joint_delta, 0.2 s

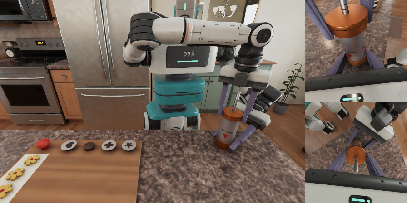R joints 111 -1 -95 82 -69 87 -49, 402 79 137, 0 0 -100, 76 65 0, 65. L joints 10 37 -16 125 -106 73 -34, 402 77 21, 23 -76 -60, -96 -29 0, 65. Torso joints 386. Base. Camera 783 -273 411, -88 15 -45, 17 99 0

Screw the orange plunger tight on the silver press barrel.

R520498477500523482642495 L502500499499500502503490 B500500500
